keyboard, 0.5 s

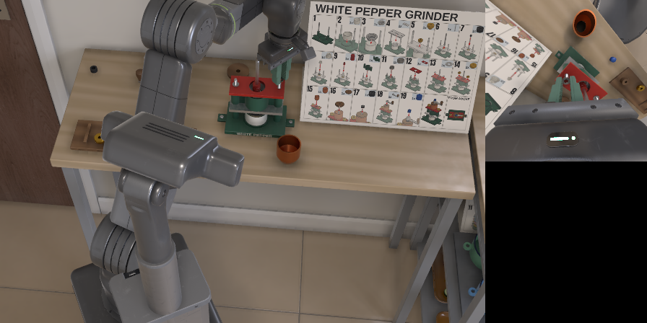R 99 1204 1139, 0 100 0, -77 0 -64, 14. Base. Camera 1372, 1 80 59, 100 -1 0

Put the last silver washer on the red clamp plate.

> f9 s1 x2
